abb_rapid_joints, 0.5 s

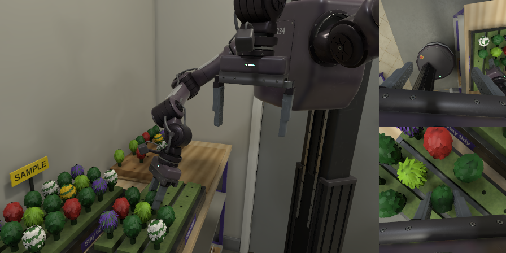R joints 53 24 -82 92 -60 -50 125, 476 -10 115, 37 9 -92, 23 -97 0, 36. L joints 157 62 -135 137 -83 31 -159, 332 260 417, 0 0 -100, 72 -70 0, 110. Torso joints 837. Base. Camera 566 690 546, -26 -93 -28, -96 26 2
T_ROB_R: MoveAbsJ [52.5,23.7,-81.8,92.4,-60.3,-50.0,125.1], vmax, fine, tool0;
T_ROB_R: g_MoveTo 36.3;
T_ROB_L: MoveAbsJ [157.2,62.4,-135.0,137.4,-82.7,30.6,-158.8], vmax, fine, tool0;
T_ROB_L: g_MoveTo 110.0;
Set_torso [837.1];
Set_base [0.0,0.0,0.0];

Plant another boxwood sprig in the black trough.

T_ROB_R: MoveAbsJ [52.5,23.7,-81.7,92.5,-60.5,-50.0,125.2], vmax, fine, tool0;
T_ROB_R: g_MoveTo 61.5;
T_ROB_L: MoveAbsJ [157.2,62.4,-135.0,137.4,-82.7,30.6,-158.7], vmax, fine, tool0;
Set_base [-0.1,0.0,0.0];
